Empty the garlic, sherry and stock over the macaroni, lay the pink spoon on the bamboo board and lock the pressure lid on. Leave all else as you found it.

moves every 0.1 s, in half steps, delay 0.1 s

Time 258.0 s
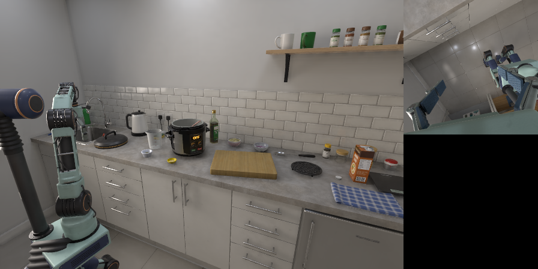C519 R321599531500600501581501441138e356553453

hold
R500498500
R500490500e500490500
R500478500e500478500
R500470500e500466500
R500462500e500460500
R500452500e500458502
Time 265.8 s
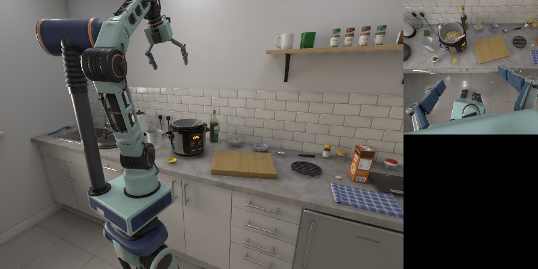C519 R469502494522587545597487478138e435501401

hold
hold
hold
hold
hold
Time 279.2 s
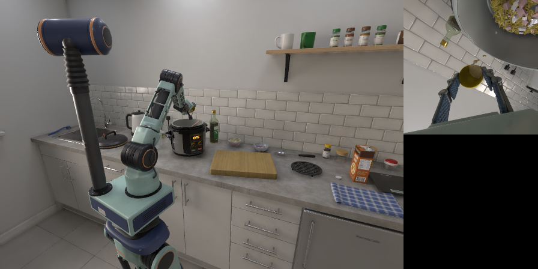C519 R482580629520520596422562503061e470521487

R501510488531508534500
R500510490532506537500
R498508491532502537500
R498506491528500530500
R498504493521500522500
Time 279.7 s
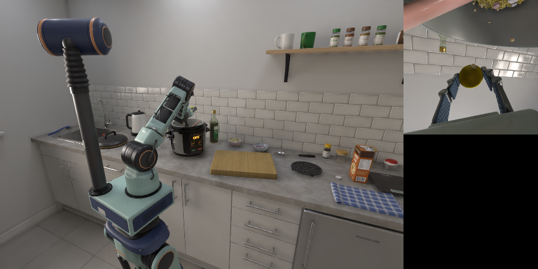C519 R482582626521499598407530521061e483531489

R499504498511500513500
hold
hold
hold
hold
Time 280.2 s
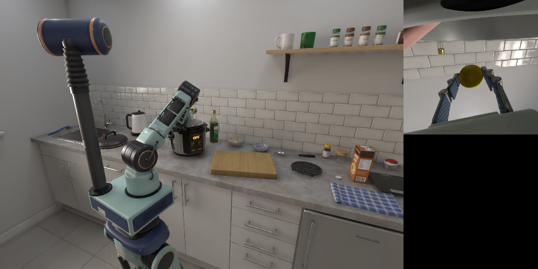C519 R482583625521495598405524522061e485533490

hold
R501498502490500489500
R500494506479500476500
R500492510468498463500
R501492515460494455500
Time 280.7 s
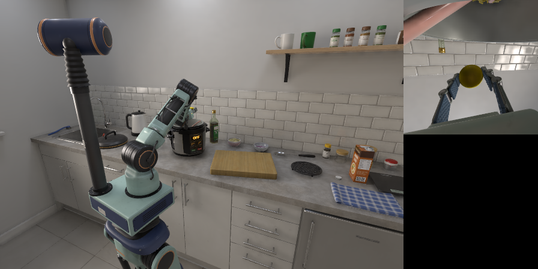C519 R482582626521502598409537518061e480528488

R500488516458492453500
R498488516460490453500
R492488517460484453500
R491488518460480453500
R490488516462478454500
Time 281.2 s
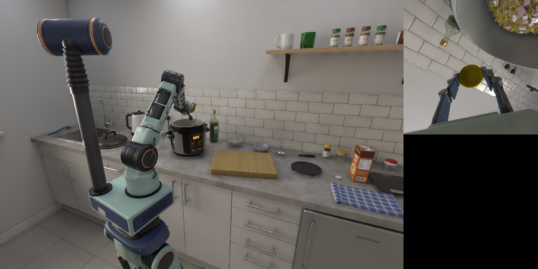C519 R481579631517530594435575488061e462518488

R488488514465478456500
R487488511469478459500
R487488511469474457500
R485490502470472455500
R483490487470470454500e487500503
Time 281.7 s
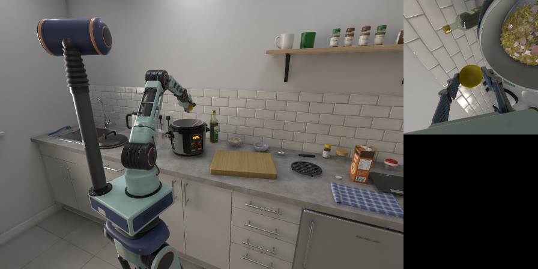C519 R478576635514552584477584451061e448519493

R475488451479466453500e496470466
R470488414486464455500e495444429
R459492389490464456500e493434405
R457500384488464458500e492440401
R457512384488462458500e489450403
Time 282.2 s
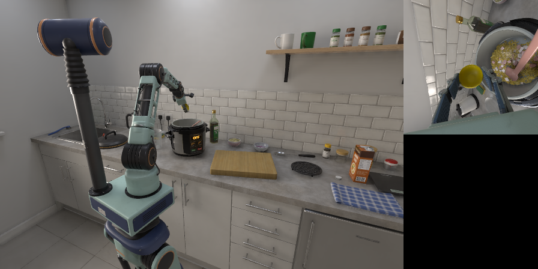C519 R469573615513559579530574440061e446506474

R459518385488462458500
R461522391488462458500
R462530402487460460500
R467540418489462460500
R470548429490462458500
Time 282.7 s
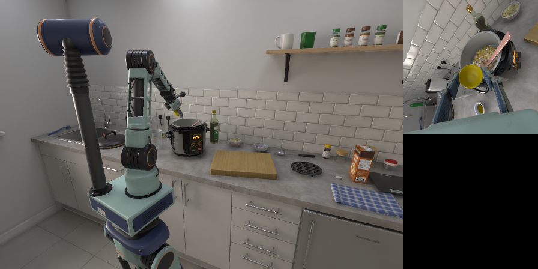C519 R459579586510562578575547453061e443498452

R470552445491462461500
R476558457493464463500
R481564470493470469500
R482568481494474474500
R485568486494476476500
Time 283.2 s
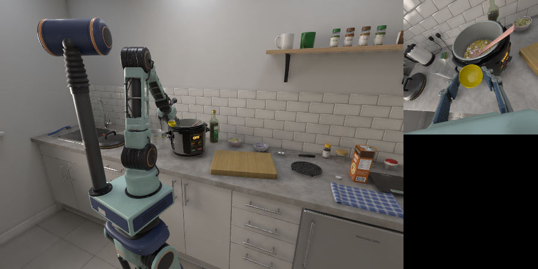C519 R452597574506565576598512482061e440498451

R487586486497482481500
R488608489497488487500
R489624495498492491500
R492626498e473548611
R495628495500498500500e472562615
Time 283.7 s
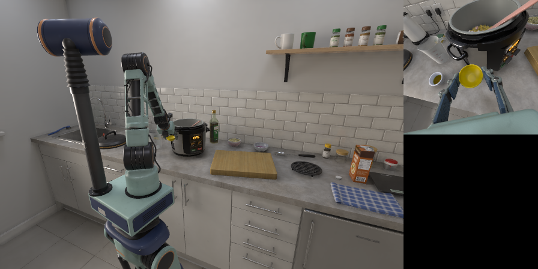C519 R449623572505566575600500493061e434506474

R495624497
R497612497
R499592498
R500566498
R500544500
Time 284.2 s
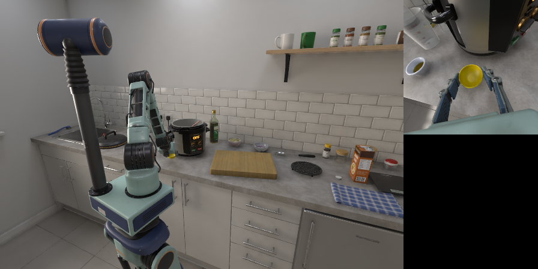C519 R448653571505566575600500494061e430523497

R500528500
R498516500
R498506500
hold
hold
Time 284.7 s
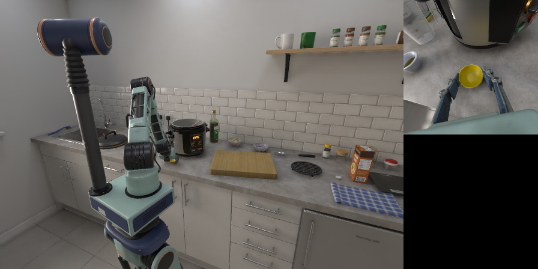C519 R448658571505566575600500494061e429527500

hold
R500500500500500500533
hold
hold
hold
hold
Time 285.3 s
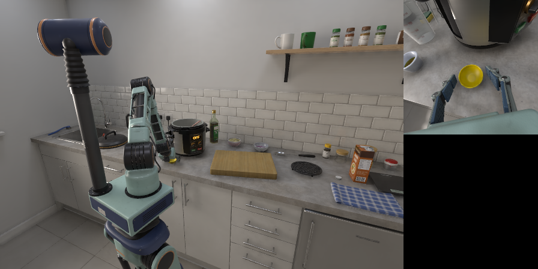C519 R448658571505566575600500494095e429527500

hold
R500498498
R501488496
R500474494
R499460489
R499452485
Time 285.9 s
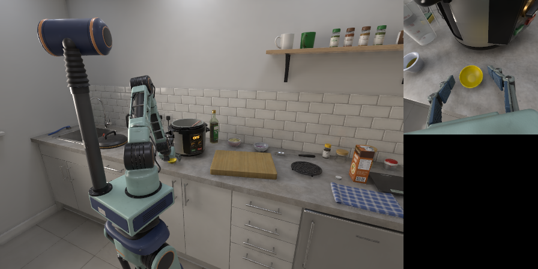C519 R447652570505566575600500494094e430522496

R499442485
R500436484
R499428481
R499428481
R499438485
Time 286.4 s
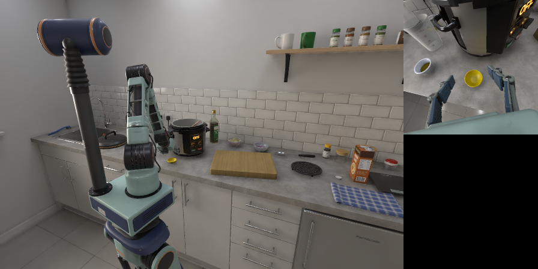C519 R447634565505566575600500494094e432508478

R500456492
R499480496
R500496500
hold
hold
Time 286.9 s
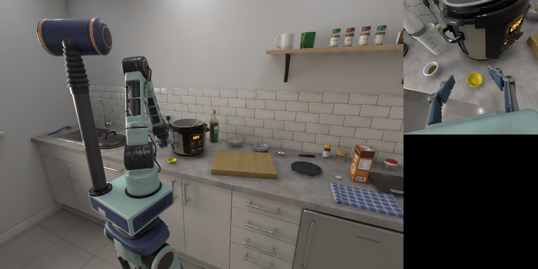C519 R447629564505566575600500494094e433505472

R473500493502494500500
R439502489506486500511
R404504497508480500500e468506506
R384506510508476500513e459512517
R384504537508476500500e462518528
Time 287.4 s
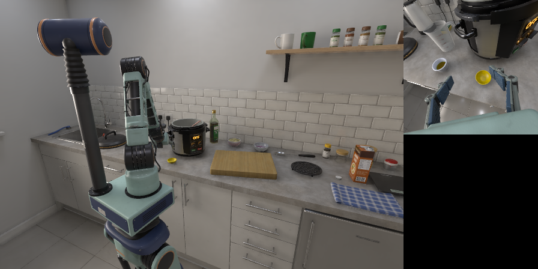C519 R432629563496563578600500505108e427506473

R396504563508478502500e466526537
R407504584506484501500e471532544
R417502593504488501500e474534545
R430500582504490501500e480532538
R450500562503492503500e486526530
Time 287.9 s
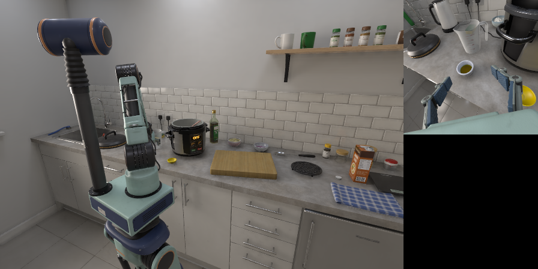C519 R404630584483558580598499522110e419514484

R473500533
R493498511500498500500
hold
hold
hold
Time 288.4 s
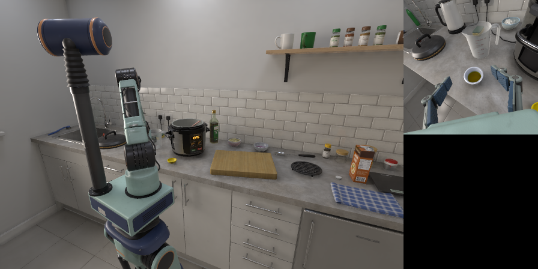C519 R401630588481558579597500524110e418516486

hold
R499512506
R497522514
R494534523
R494540525
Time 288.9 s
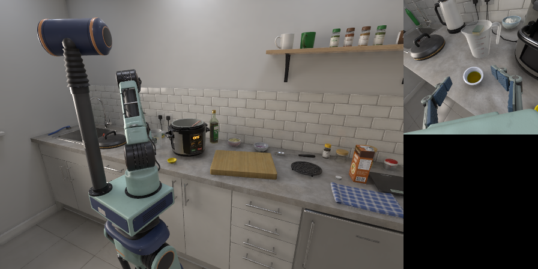C519 R400636592481558579597500524110e417519490

R493544527
R493544529
R493544529
R491542527
R493534521
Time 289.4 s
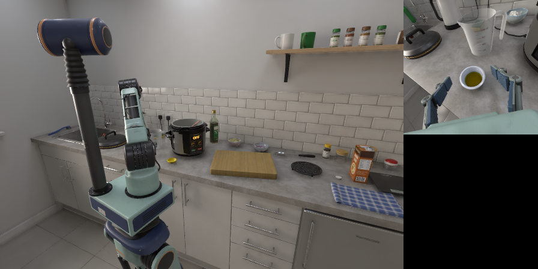C519 R398646599481558579597500524110e414530499

R496526516
R498514508
R500504502
hold
hold
R500504502
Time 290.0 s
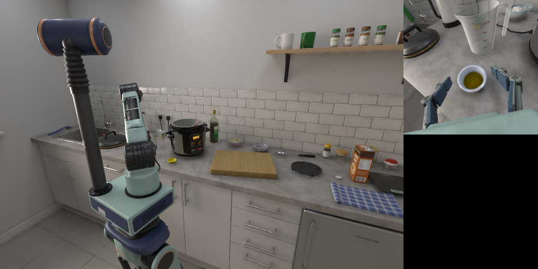C519 R397650601481558579597500524110e413534502

R499510504
R499514506
R500516508
R500514508
R499512506
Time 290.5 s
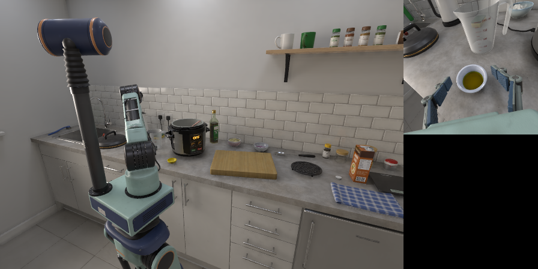C519 R397653603481558579597500524110e413537504

hold
hold
R500500500500500500462
hold
hold
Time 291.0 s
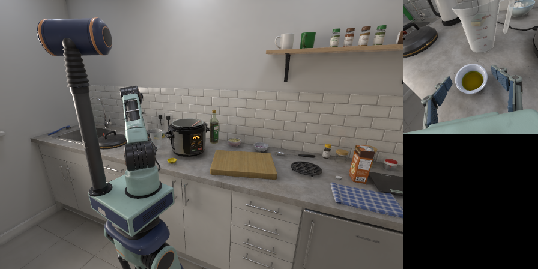C519 R397654603481558579597500524105e413537504

hold
hold
hold
R500498500
R500490500
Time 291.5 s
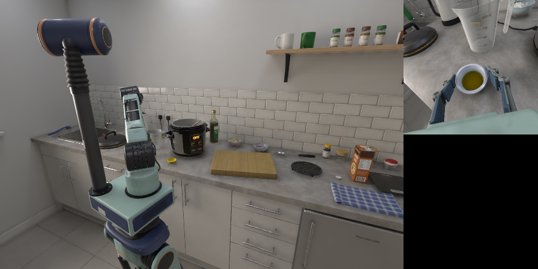C519 R397654603481558579597500524082e413537504

R500478500
R500462500
R500448500
R500438500
R500438498
